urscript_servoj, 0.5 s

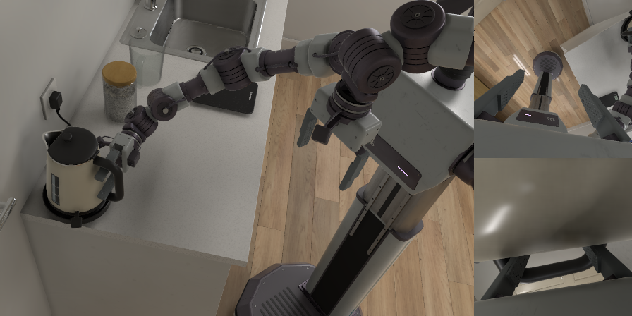R joints 23 52 -36 57 -12 43 133, 630 -414 131, 82 57 -12, -7 -11 -99, 88. L joints 161 4 -123 106 -40 61 -161, 380 -4 522, 0 0 -100, 0 -100 0, 104. Torso joints 918. Camera 926 300 1163, -48 -45 -75, -80 59 16
servoj([0.4058, 0.9128, -0.6255, 0.9888, -0.2027, 0.7582, 2.3263]) # right
rq_move(40) # right
servoj([2.8173, 0.0771, -2.1466, 1.8440, -0.7006, 1.0729, -2.8164]) # left
rq_move(0) # left
set_torso([0.918])

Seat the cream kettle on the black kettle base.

servoj([0.4300, 0.8925, -0.6505, 0.9221, -0.2130, 0.7945, 2.3050]) # right
rq_move(0) # right
servoj([2.8159, 0.0746, -2.1457, 1.8423, -0.7004, 1.0727, -2.8152]) # left
